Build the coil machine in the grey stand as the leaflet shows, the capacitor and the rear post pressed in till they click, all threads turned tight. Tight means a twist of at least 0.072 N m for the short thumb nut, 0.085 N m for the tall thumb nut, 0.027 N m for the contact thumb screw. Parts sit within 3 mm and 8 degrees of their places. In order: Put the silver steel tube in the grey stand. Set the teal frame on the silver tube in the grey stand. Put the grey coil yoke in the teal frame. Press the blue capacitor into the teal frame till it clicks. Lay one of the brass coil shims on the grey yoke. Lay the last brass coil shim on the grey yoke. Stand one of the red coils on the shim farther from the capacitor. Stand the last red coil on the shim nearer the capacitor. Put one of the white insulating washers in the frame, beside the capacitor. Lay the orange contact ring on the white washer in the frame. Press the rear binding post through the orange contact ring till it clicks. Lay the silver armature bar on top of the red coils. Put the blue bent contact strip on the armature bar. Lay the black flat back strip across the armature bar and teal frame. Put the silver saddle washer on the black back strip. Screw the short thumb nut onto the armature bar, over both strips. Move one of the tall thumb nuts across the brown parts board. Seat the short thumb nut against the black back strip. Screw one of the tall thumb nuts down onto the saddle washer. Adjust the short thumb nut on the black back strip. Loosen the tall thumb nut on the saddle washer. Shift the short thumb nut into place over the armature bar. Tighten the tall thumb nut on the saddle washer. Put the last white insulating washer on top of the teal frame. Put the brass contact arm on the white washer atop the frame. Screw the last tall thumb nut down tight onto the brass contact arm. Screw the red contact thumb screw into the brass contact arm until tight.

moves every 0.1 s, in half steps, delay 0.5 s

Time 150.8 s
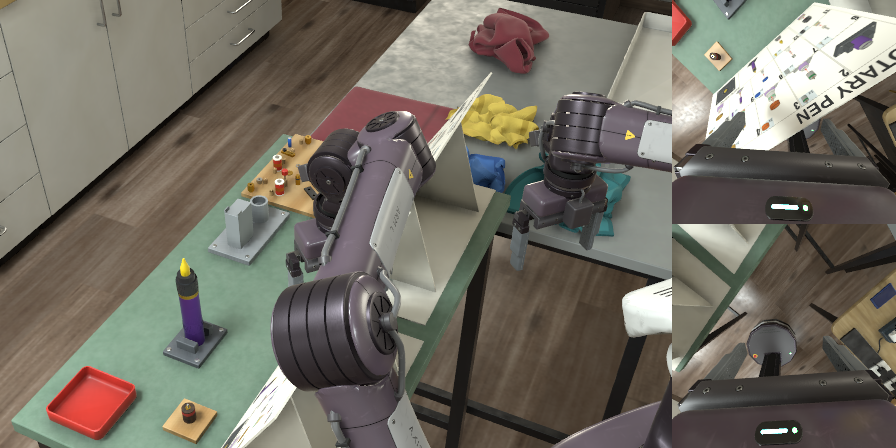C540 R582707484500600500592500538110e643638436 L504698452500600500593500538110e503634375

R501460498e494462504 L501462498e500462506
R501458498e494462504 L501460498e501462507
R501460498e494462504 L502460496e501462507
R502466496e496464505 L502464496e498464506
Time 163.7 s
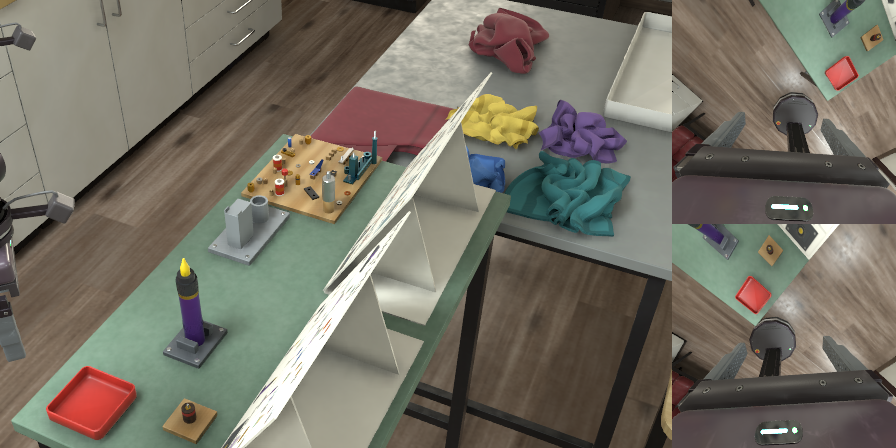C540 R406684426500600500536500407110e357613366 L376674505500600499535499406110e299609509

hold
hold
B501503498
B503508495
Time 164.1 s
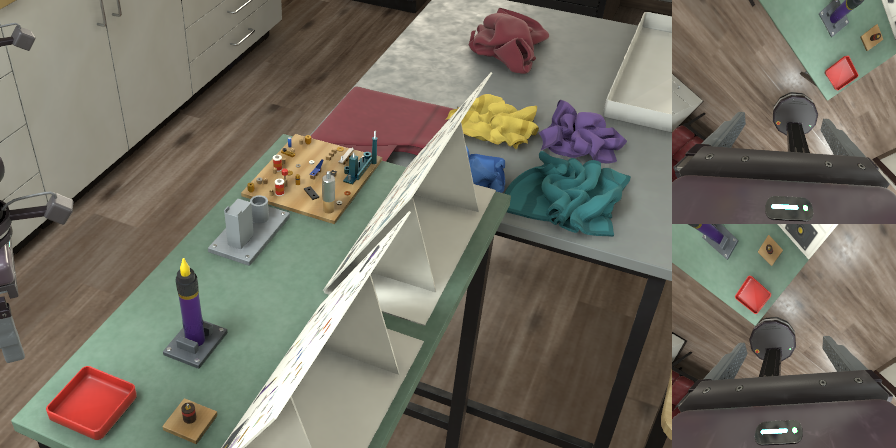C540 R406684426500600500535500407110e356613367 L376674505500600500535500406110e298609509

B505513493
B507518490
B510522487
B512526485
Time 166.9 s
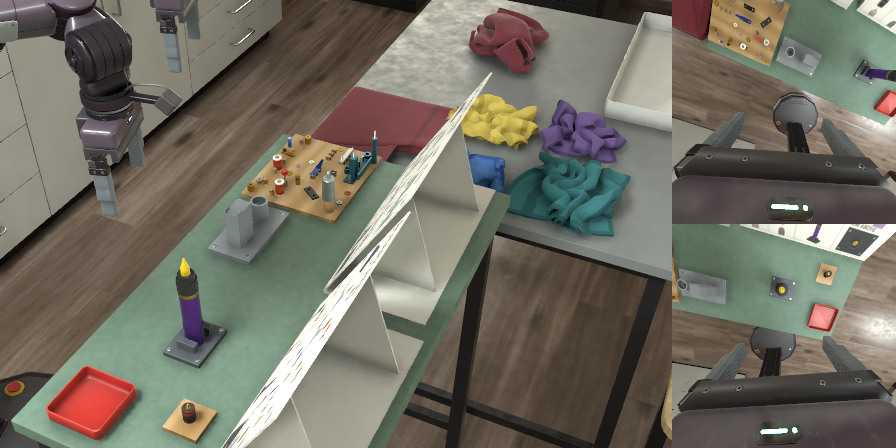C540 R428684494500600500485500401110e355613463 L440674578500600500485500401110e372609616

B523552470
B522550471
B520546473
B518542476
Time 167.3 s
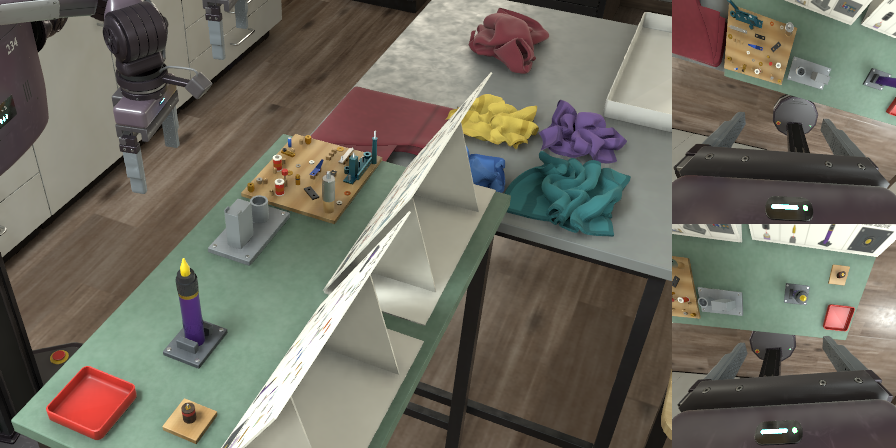C540 R436684505500600500476500403110e362613484 L457674587500600500475499403110e395609635

B516539478
B515535480
B513531482
B511527485
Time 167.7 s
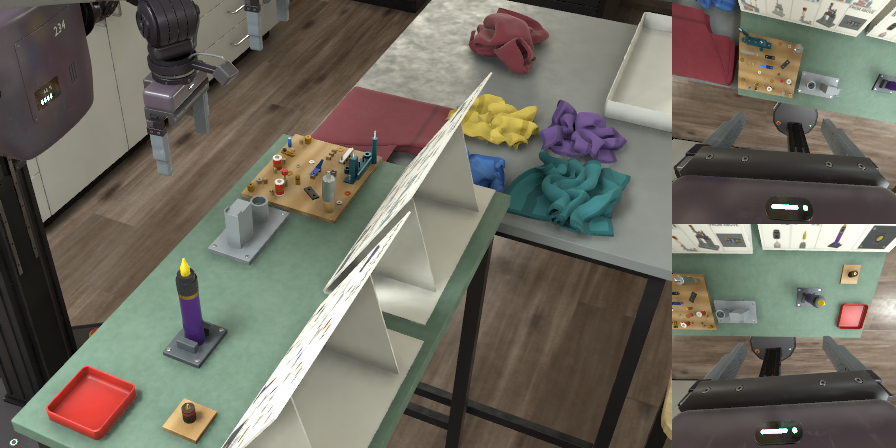C540 R446684517500600500466500406110e369613502 L475674596500600500465499406110e417609648

B509522487
B507517490
B505513493
B503508495
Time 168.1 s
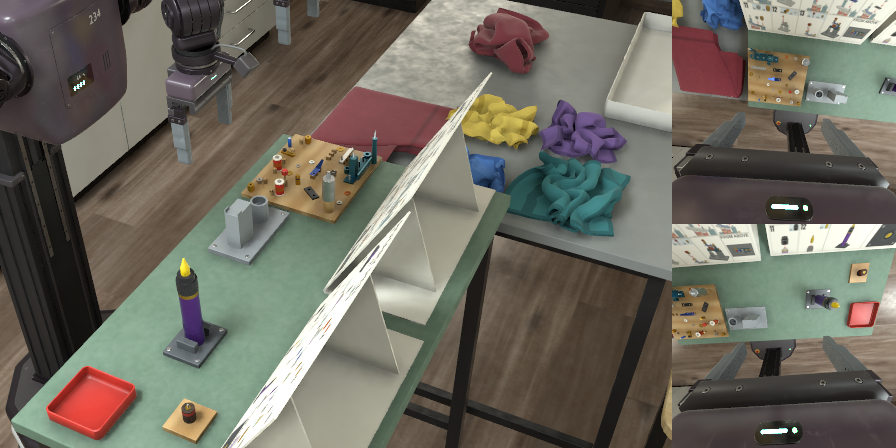C540 R453683523500600500460500409110e375613514 L487674601500600499459499409110e434609657

hold
hold
hold
hold
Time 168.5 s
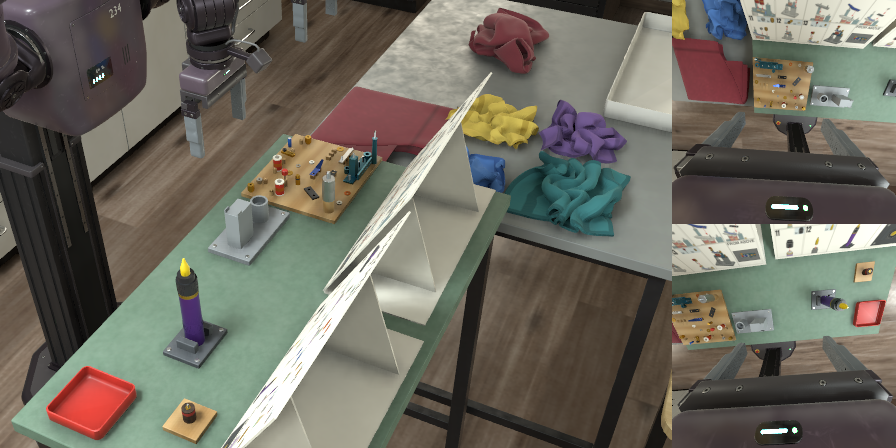C540 R457684527500600500456500410110e379613521 L494674603500600500456499410110e444609661

hold
hold
R487498492 L499500498
R474498479 L499504490500502500460e499500484
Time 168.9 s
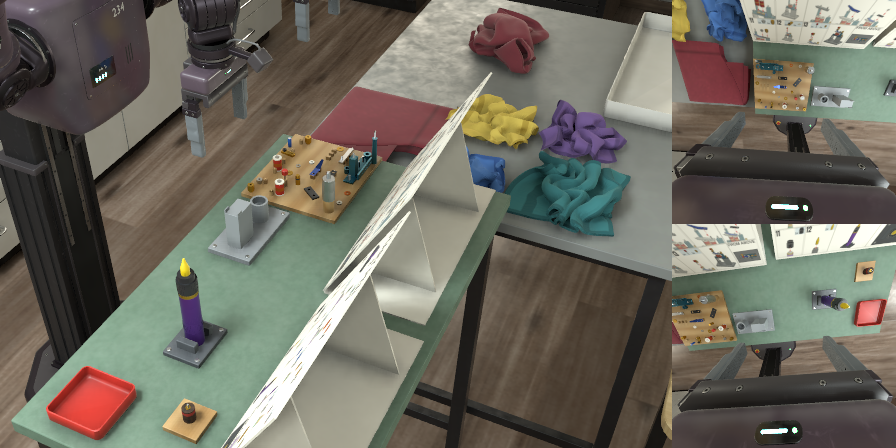C540 R457683527500600500456500410110e380613523 L495674603500600500455500411110e445609662

R471498474 L497526478500514500460
R471500474 L499552469500526500460
R473500475 L505574463500542500500
R476500476 L509582462500554500500
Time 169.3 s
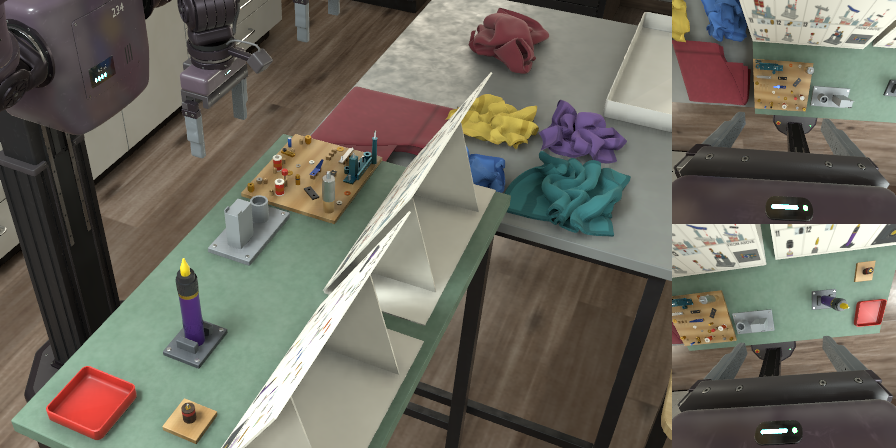C540 R457684527500600500456500410110e380613523 L495674602500600500455500411110e445609662

R476498476 L505582463499558498460
R471498475 L502578466497560499468e545538477
R469498476 L501576468498562501500e549544476
R472498477 L502576468498560501500e547548470
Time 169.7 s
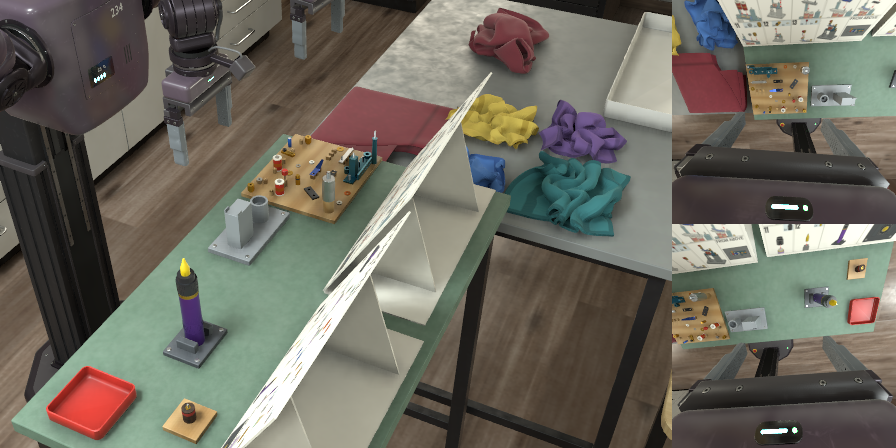C540 R451684521500600500456500410110e375613519 L495683597500600500443500418105e448611660

R474498477 L504580465499560498500e544550465
R474500477 L506582465499558498500e539552463
R474500477 L505576469498548501500e535552464
R474498477 L502568474500536500500e526546469
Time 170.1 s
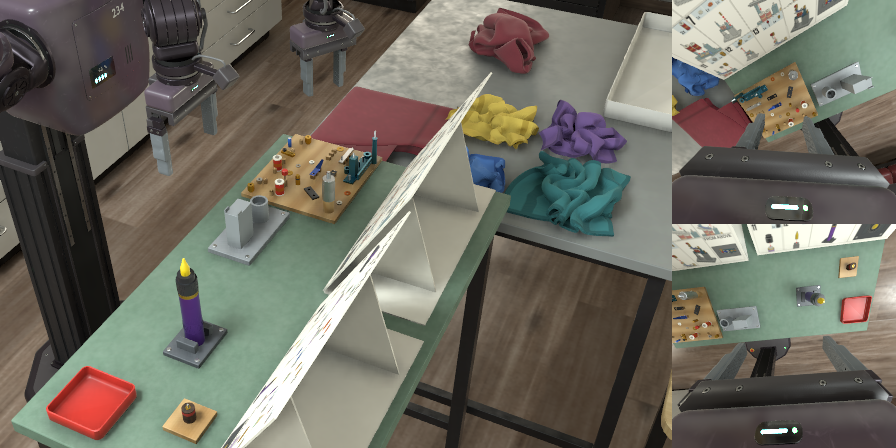C540 R446684515500600501456501410110e370614517 L497701588500600500412500452051e457617655

R472498477 L499554484499524498500
R474498479 L499540490497512499500
R484498488 L499520496500504500500
hold
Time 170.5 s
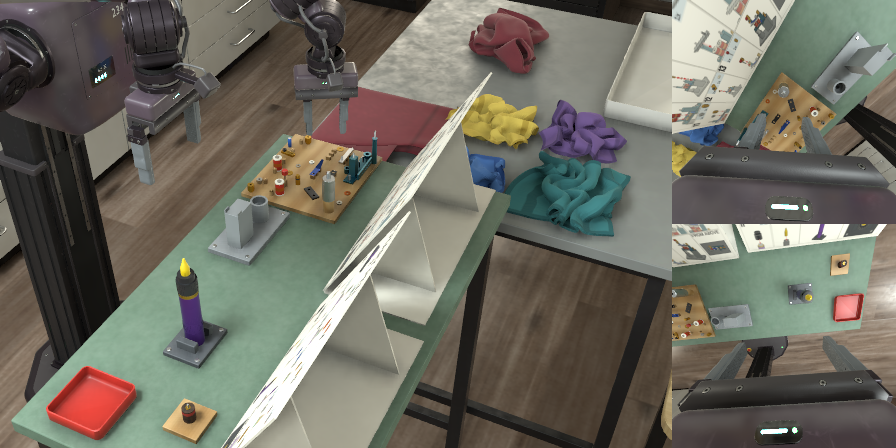C540 R440684509500600500456501410110e365615514 L498719580500600500400500495051e466628649

hold
R499498504
hold
hold
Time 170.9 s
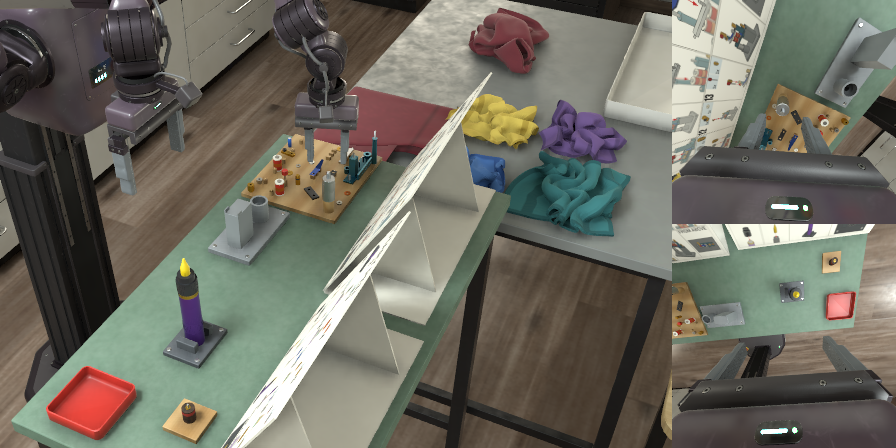C540 R435684504500600501456501410110e360616513 L499730576500600500401500510051e470635644

R497498505 L497498505
R495496506 L497498505
L497498505
hold
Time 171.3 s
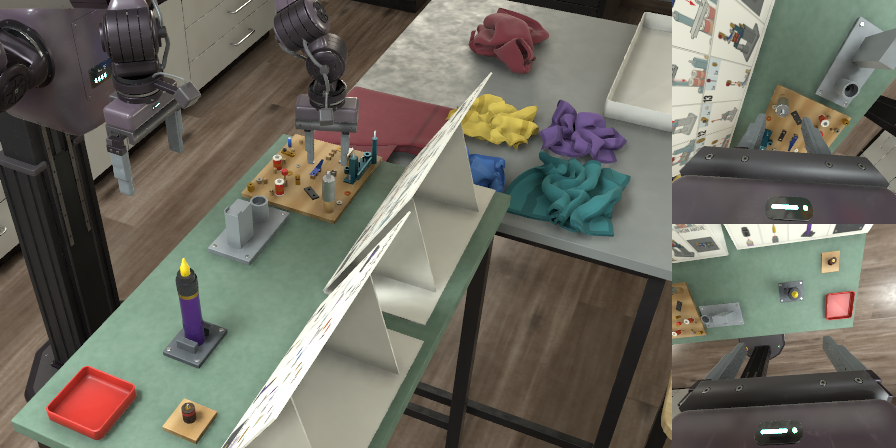C540 R435684503500600500456500410110e360616513 L499730576500600501401500510051e470636643

hold
L501514502498500501485
L503528503
L503536503e517534495
L501536504e519536494
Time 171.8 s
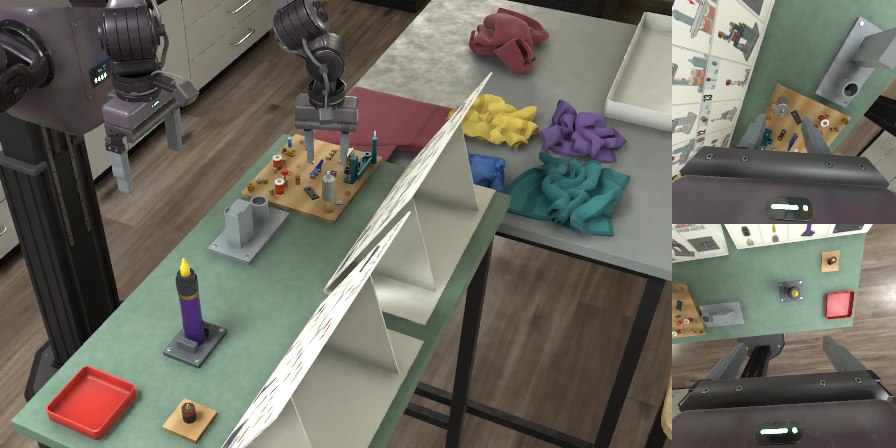C540 R435683504500600500456500410110e359616513 L499730576500600501401500510051e470636643

L499536504
L499534503
L497532503
L499524503
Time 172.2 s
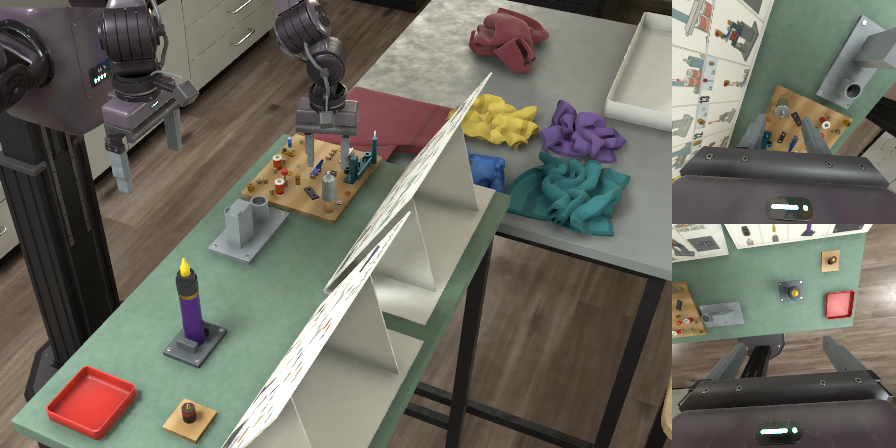C540 R435683504500600500456500410110e359616513 L499733576500600500401500510045e472638643

L499512503
hold
hold
L499498503500500500484
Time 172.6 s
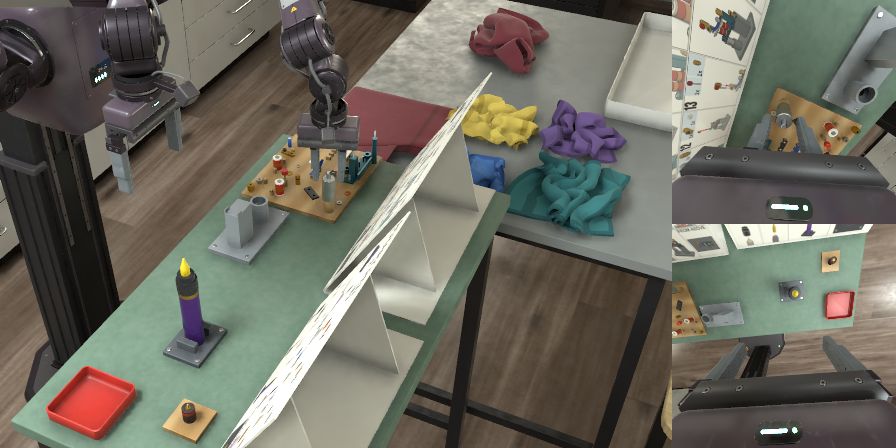C540 R435683504500600500456500410110e359616513 L499742577499600500401499510036e475644643

hold
hold
hold
hold
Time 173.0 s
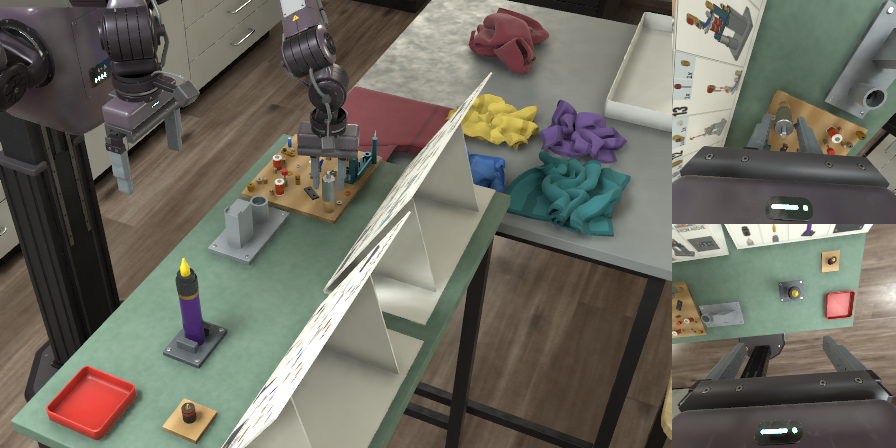C540 R435683504500600500456500410110e359616513 L499745576500600500401500510036e476646642

hold
L499500503499500498495
hold
L499500503500500500500
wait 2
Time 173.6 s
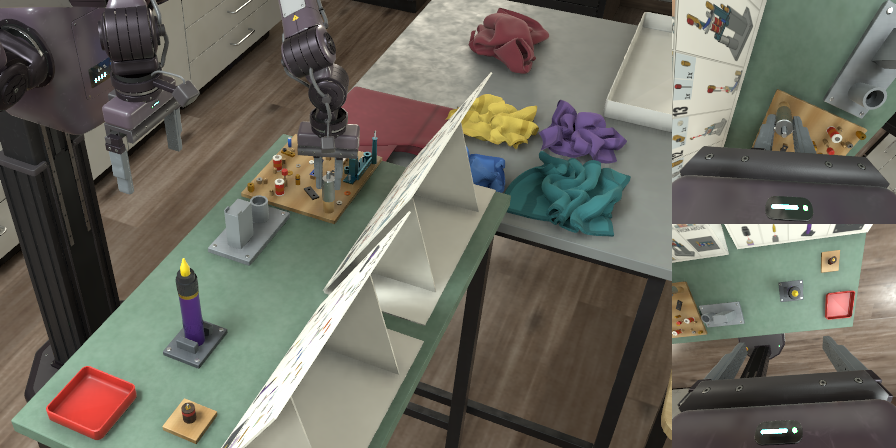C540 R435683504500600500456500410110e359616513 L499745576500600500401500510024e475646642

L499476504500500500490
L497454503
L485446500
L470452499
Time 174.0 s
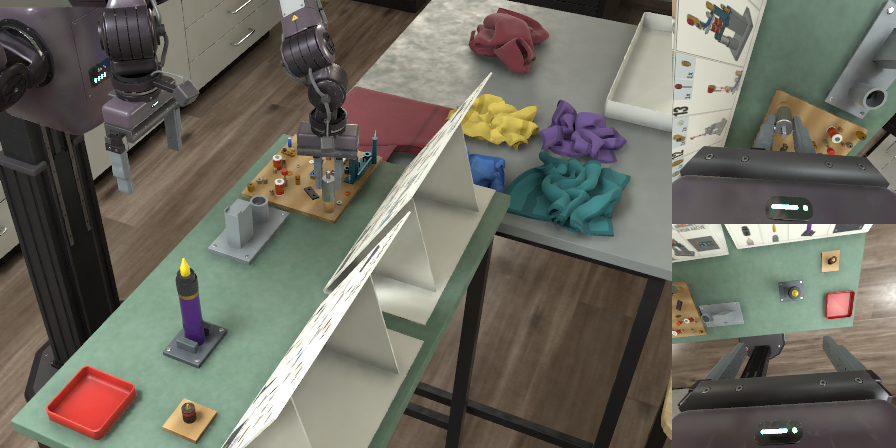C540 R435683504500600500456500410110e359616513 L499745576500600500401500510024e475646642

L445460492e485474498
L420468485
L407476483
L407484483
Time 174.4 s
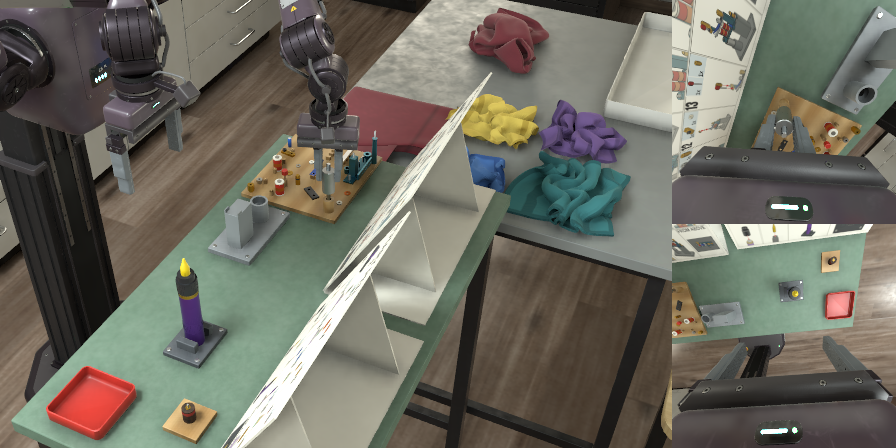C540 R435683504500600500456500410110e359616513 L499741576500600500401500510024e475643643

L418494486
L432502490
L452510494
L470514497
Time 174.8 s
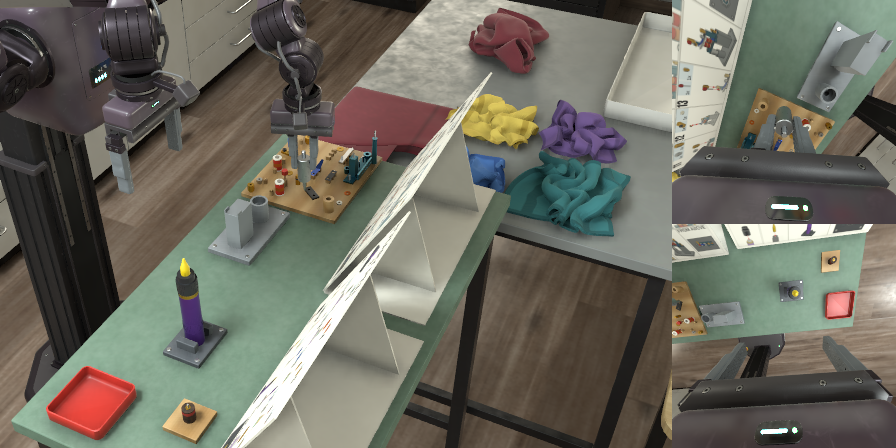C540 R435683504500600500456500410110e359616513 L488732574500600500401500510024e472638644

L485508500
hold
hold
hold
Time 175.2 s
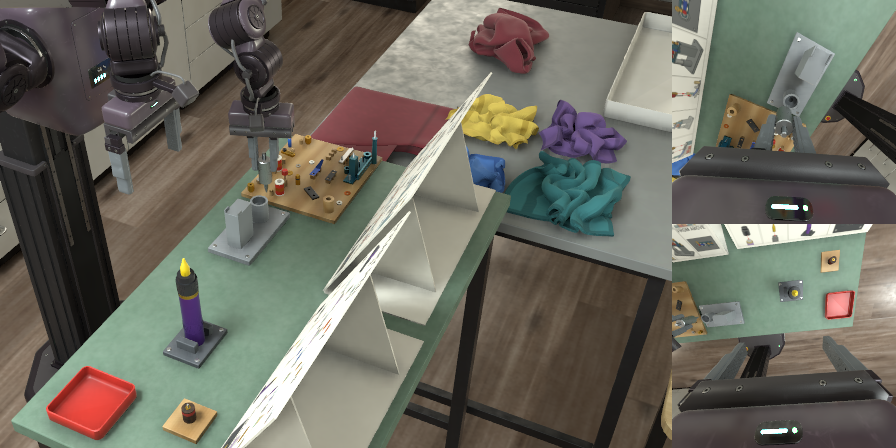C540 R435683504500600500456500410110e359616513 L468731570500600500401500510024e471637642

L499502503
L498508501
L498510501
L499510503e498500494
L499510504
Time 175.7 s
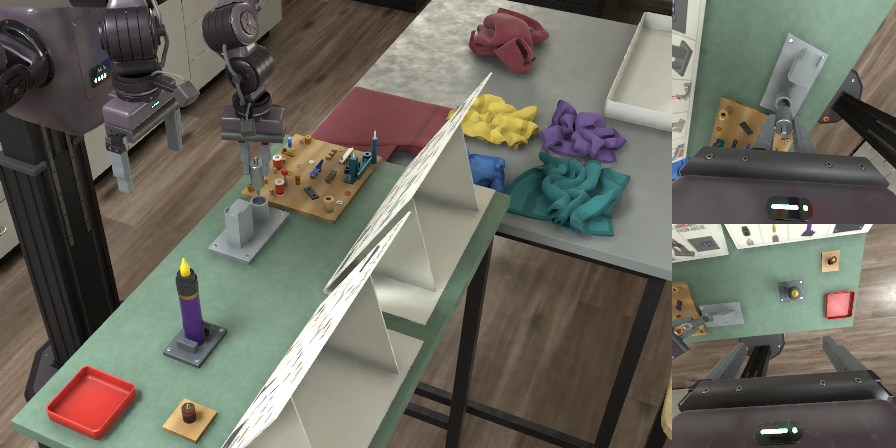C540 R435683504500600500456500410110e360616513 L466732570500600500401500510024e471638641

L499508503
L499508503
L499508503
L499510504
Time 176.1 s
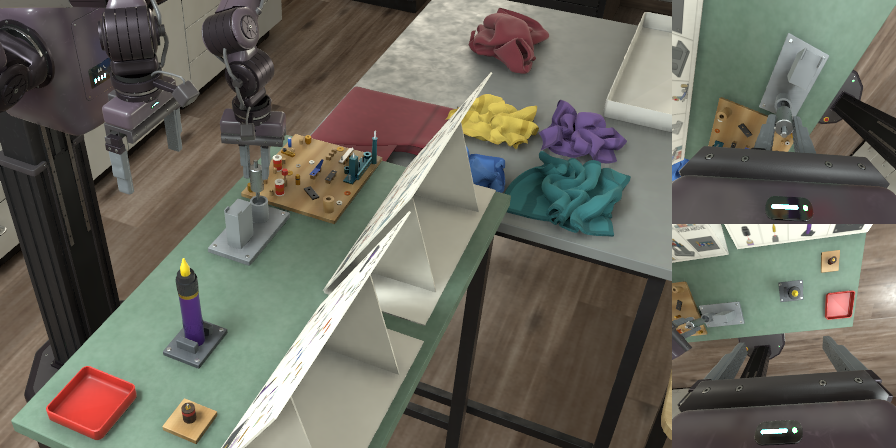C540 R435683504500600500456500410110e359616513 L466734569500600500401500510024e471639640

L499510504
L499510503
L499510503
L499508503
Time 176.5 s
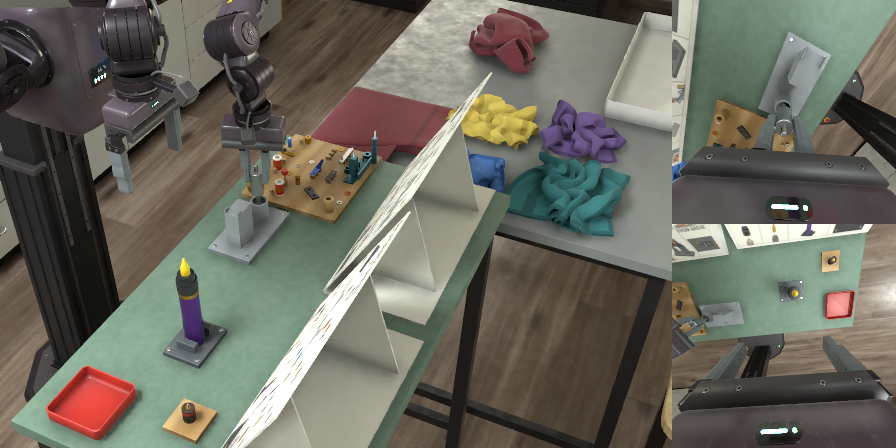C540 R435683504500600500456500410110e359616513 L466737570500600500401500510024e471639639

L499508503
L499508503
L499510503
L499510503
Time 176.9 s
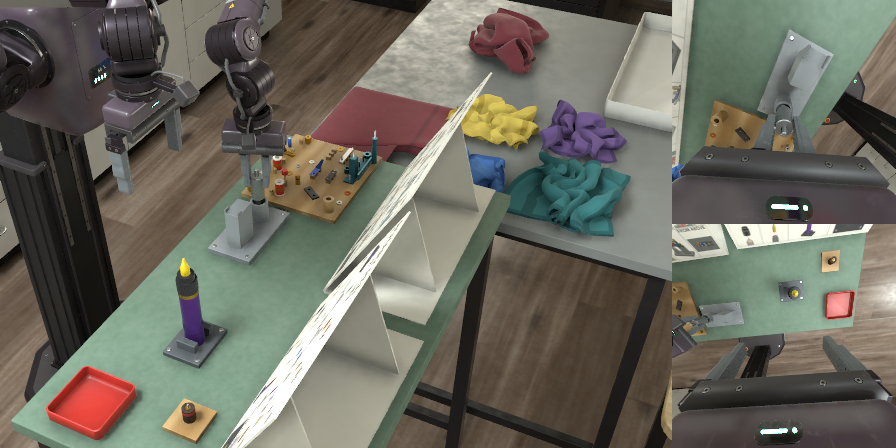C540 R435683504500600500456500410110e359616513 L466739570500600500401500510024e472641639

L499510503
L499508503
L499506504
L499504504
